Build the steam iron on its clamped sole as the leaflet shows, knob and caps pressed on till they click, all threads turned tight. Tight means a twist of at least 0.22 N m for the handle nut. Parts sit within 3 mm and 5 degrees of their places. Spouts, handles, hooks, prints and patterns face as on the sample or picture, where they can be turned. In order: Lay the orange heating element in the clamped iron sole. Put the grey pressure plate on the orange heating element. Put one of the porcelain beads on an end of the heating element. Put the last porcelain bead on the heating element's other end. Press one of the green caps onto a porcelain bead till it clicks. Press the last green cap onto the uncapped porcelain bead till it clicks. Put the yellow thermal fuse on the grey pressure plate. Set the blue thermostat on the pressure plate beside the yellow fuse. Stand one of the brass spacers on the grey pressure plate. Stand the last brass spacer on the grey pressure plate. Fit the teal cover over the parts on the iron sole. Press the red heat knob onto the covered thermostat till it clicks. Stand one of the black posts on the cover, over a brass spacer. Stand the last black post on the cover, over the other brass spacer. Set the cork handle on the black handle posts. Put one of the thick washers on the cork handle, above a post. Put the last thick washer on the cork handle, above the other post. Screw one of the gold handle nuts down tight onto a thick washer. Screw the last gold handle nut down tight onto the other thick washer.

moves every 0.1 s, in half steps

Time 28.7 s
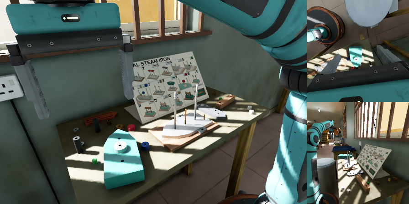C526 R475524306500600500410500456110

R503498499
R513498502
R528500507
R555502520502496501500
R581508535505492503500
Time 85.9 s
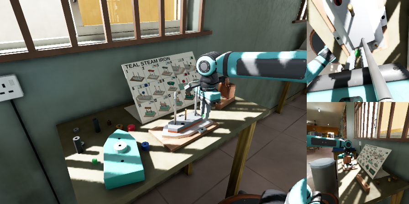C526 R551596412500600501459499591015

R501496498
R501494498
hold
hold
R499494497498498499513
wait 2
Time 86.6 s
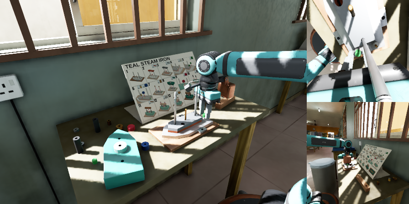C526 R551596412500600500458500591028

hold
hold
hold
R503474499502500501505
R501446498
R502416496
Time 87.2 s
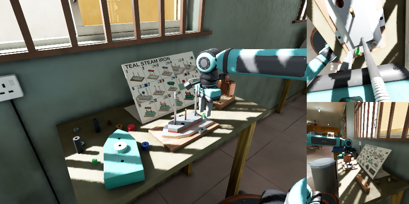C526 R551592412500600501458499591033

R501400494
R500390480
R497390463
R488402440
R473418419
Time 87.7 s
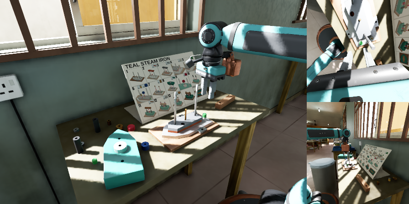C526 R550568406500600501458499591033

R450440407498498499500
R428460403498496499500
R405484410497494501500
R389502417497492501500
R377516427497490501500
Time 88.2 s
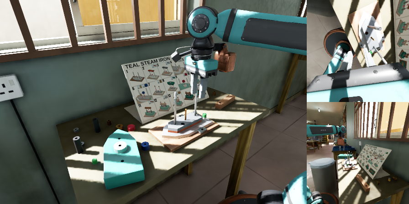C526 R535559387500600501456499590033

R372524434497488501500
R369532443499486502500
R370538450499486502500
R368542457499486502500
R368546460499488502500
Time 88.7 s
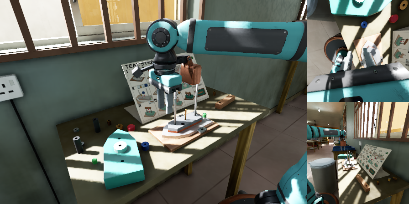C526 R503567373500600501446500584033

R367548463499488502500
R369550466499488502500
R371552469499488502500
R371556471499490502500
R370558473499492502500
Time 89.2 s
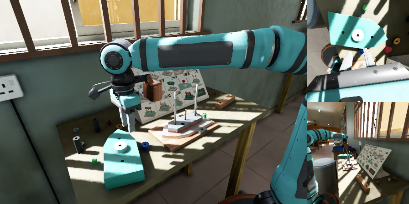C526 R472578365500600500439500579033

R374560473499494502500
R385560475
R398556476
R426548483
R454536490
